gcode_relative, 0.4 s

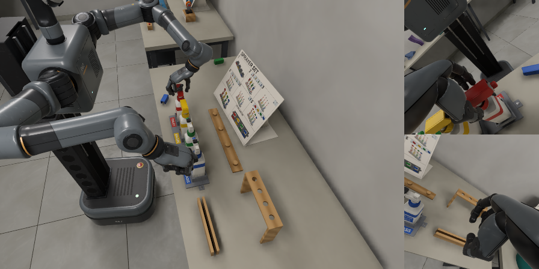R 471 -469 1085, -1 0 -100, 100 -1 -1, 11, tips 17 27 107, 26 65 109, 6 44 74, -13 40 67. L 474 42 969, -1 -1 -100, 99 16 -1, 50, tips 16 -13 123, 27 -80 124, 6 -80 124, -13 -40 66. Base. Camera 505 -873 1720, 5 64 -76, 100 -8 0

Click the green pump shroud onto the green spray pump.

T1 G91 G1 X0.0 Y0.0 Z0.0 A0.0 B0.0 C0.0 S11.3
T2 G91 G1 X0.3 Y-0.5 Z5.2
